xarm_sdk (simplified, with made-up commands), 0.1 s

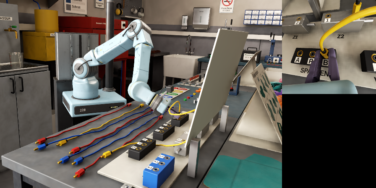R 662 240 52, 60 66 -46, 74 -67 0, 15. Camera 1506 -349 393, -87 43 -24, 43 90 4
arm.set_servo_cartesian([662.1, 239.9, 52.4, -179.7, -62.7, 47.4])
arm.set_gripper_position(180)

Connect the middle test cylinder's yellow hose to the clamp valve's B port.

arm.set_servo_cartesian([662.1, 239.6, 52.5, -179.8, -62.0, 47.5])
arm.set_gripper_position(300)
